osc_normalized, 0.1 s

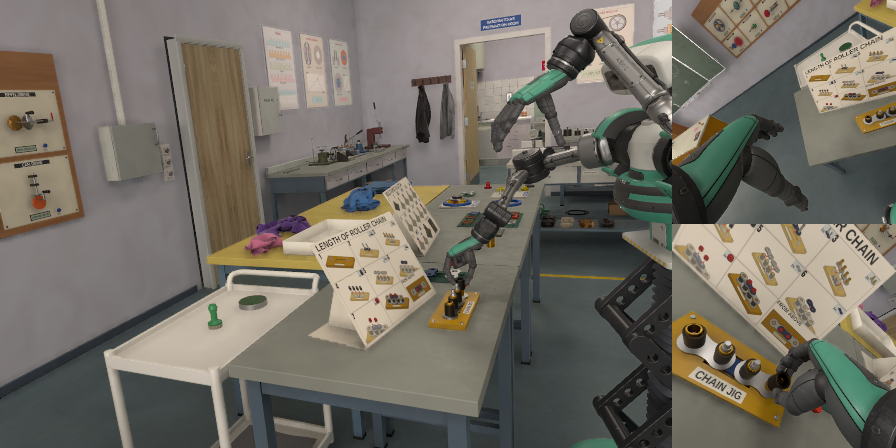R 505 -118 66, 1 3 -100, 97 -25 0, 20, tips 15 30 124, 23 66 125, 6 65 125, -10 43 56, -22 42 51. L 387 279 487, 0 0 -100, -100 0 0, 96, tips 15 12 123, 21 -106 124, 4 -106 125, -13 -107 122, -28 -104 102. Base. Camera 582 1341 584, 18 -96 -22, -98 -17 -9

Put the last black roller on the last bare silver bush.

[0.001, 0.002, -0.030, 0.000, 0.000, 0.000, 0.89, 0.000, 0.000, 0.000, 0.000, 0.000, 0.000, 0.000, 0.000, 0.000, 0.000, 0.000, 0.000, 0.000, 0.000, 0.000, 0.000, 0.000, 0.000, 0.000, 0.000, 0.000, -1.00, 0.000, 0.000, 0.000, 0.000, 0.000, 0.000, 0.000, 0.000, 0.000, 0.000, 0.000, 0.000, 0.000, 0.000, 0.000, 0.000, 0.000, 0.000]
